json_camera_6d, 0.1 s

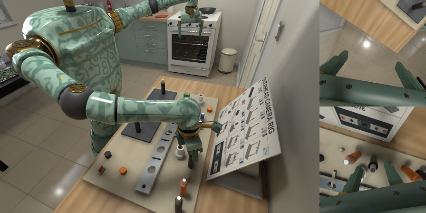R 122 168 601, 22 73 64, 13 63 -76, 50. L 181 -430 978, 7 72 69, -100 2 7, 110. Base. Camera 632, -5 -76 -64
{"right": {"position": [0.122, 0.168, 0.601], "rotation": [0.967, -0.250, -0.041, 0.131, 0.632, -0.764], "gripper": 0.050}, "left": {"position": [0.181, -0.430, 0.978], "rotation": [-0.032, 0.695, -0.719, -0.997, 0.025, 0.069], "gripper": 0.110}, "base": [0.000, 0.000, 0.000]}

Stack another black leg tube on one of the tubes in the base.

{"right": {"position": [0.123, 0.183, 0.614], "rotation": [0.967, -0.252, -0.043, 0.130, 0.632, -0.764], "gripper": 0.050}, "left": {"position": [0.181, -0.430, 0.977], "rotation": [-0.032, 0.695, -0.719, -0.997, 0.025, 0.069], "gripper": 0.110}, "base": [0.000, 0.000, 0.000]}
